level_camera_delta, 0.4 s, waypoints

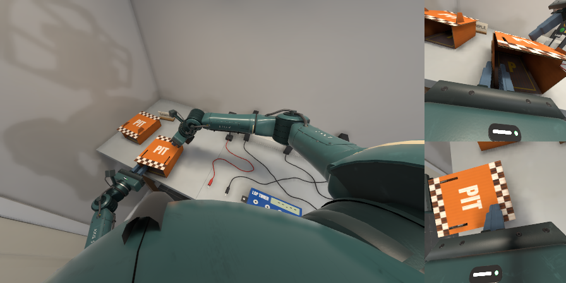R -174 500 425, -55 81 17, 37 5 93, 0. L -307 558 352, 35 15 92, 93 0 -36, 16. Base. Camera 588, 0 75 66, 100 0 0

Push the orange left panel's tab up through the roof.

R500500500 L500501500500500500484
